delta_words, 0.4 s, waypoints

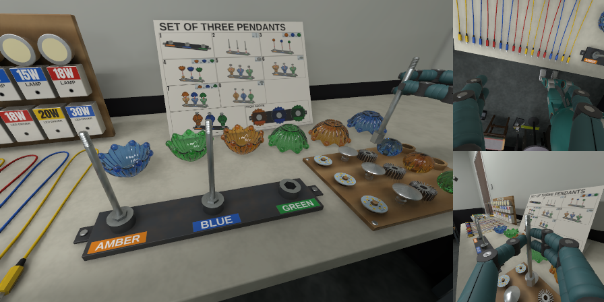R 292 73 311, -90 0 44, 44 1 90, 3, tips 0 -10 145, 12 10 146, -12 10 147. L -424 -50 13, 0 100 0, 93 0 37, 126, tips 0 75 145, 12 -74 147, -12 -74 147. Base. Head -18 32. Camera 242, 0 53 85, 100 0 0

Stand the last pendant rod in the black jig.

R left 142 up 1 near 63 tipaway 0 close 3t500511495i500493498m500491497 L right 0 tipaway 0 B500500500
